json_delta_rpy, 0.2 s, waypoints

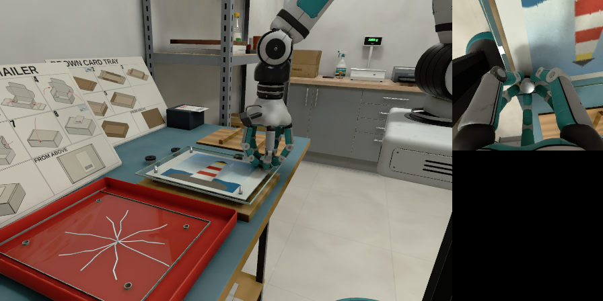R 402 172 61, 0 0 -100, 50 -87 0, 31, tips 0 -24 146, 22 -8 146, 14 19 146, -14 19 146, -22 -8 146. Base. Camera 168 779 315, 46 -82 -34, -87 -50 3

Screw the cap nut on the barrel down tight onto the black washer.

{"arm": {"position": {"x": 0.3, "y": 0.2, "z": 0.4}, "rotation": {"roll": 0.0, "pitch": 0.1, "yaw": 25.5}, "grip": 0.21, "thumb": {"thumb_x": 0.0, "thumb_y": -1.1, "thumb_z": 0.3}, "index": {"index_x": 1.1, "index_y": -0.4, "index_z": 0.4}, "middle": {"middle_x": 0.8, "middle_y": 0.7, "middle_z": 0.4}, "ring": {"ring_x": -0.4, "ring_y": 1.0, "ring_z": 0.4}, "little": {"little_x": -0.6, "little_y": 0.0, "little_z": 0.3}}, "base": {"forward": 0.2, "left": 0.7, "turn_left": 0.0}}
